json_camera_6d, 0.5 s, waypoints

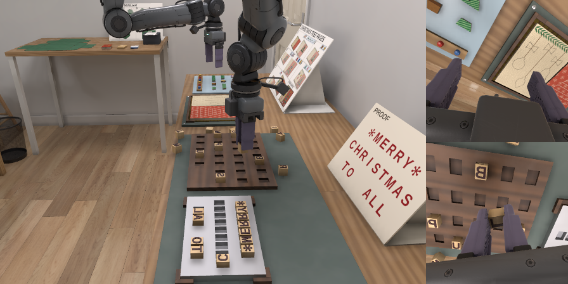R 77 1 857, 1 90 43, 33 40 -86, 21. L 4 -325 1419, 1 90 43, 36 40 -84, 94. Base. Camera 465, -1 -90 -43
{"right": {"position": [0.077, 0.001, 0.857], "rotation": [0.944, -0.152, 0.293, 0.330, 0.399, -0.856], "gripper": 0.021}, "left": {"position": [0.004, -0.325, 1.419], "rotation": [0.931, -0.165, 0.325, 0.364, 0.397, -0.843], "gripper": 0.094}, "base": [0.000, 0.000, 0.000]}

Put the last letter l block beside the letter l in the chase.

{"right": {"position": [-0.001, 0.060, 0.750], "rotation": [0.321, -0.411, 0.853, 0.947, 0.127, -0.295], "gripper": 0.012}, "left": {"position": [0.004, -0.325, 1.419], "rotation": [0.931, -0.166, 0.324, 0.364, 0.398, -0.842], "gripper": 0.094}, "base": [0.000, -0.001, 0.000]}
